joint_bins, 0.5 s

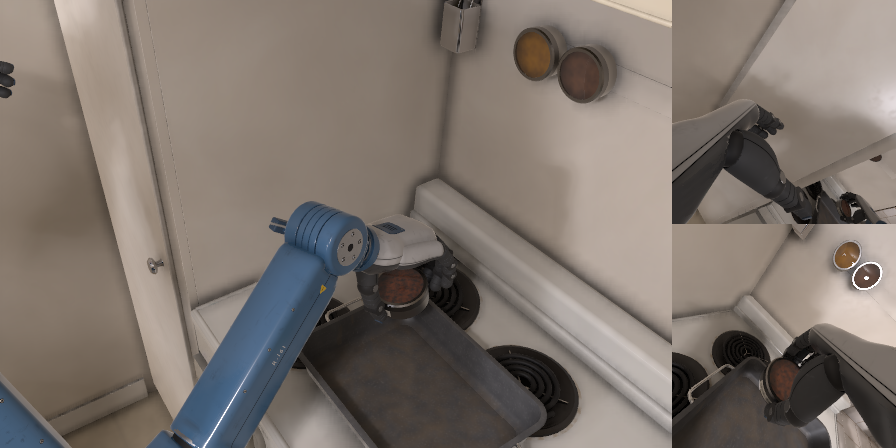R joints -6 21 38 117 15 -73 5, 547 -702 184, 15 -18 -97, 83 -51 22, 79, tips 21 13 177, 30 114 178, 5 114 178, -18 108 173, -39 111 155. L joints 14 25 -15 137 48 -64 84, 590 10 451, 5 -96 -26, -99 -8 14, 136, tips 21 15 175, 30 -148 177, 6 -149 178, -18 -150 173, -40 -147 146. Torso joints 598. Camera -230 -758 911, 78 16 -61, 21 -98 0

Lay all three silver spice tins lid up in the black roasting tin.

126 117 118 102 129 125 133 120 128 128 128 128 128 128 128 128 128 128 128 128 128 128 128 128 128 128 128 128 128 128 255 128 128 128 128 128 128 128 128 128 128 128 128 128 128 128 128
